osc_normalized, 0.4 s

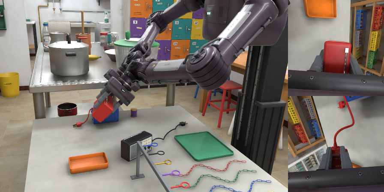R 528 -139 155, 71 13 -70, -71 5 -71, 18. L 535 -40 145, 70 13 -70, 71 -5 71, 45. Base. Camera 607 885 515, -23 -92 -32, -97 23 3

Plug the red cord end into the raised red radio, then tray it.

[0.002, 0.014, -0.003, 0.005, 0.000, 0.005, 0.99, -0.001, -0.017, -0.001, 0.000, 0.000, 0.000, 0.37, 0.000, 0.000, 0.000]
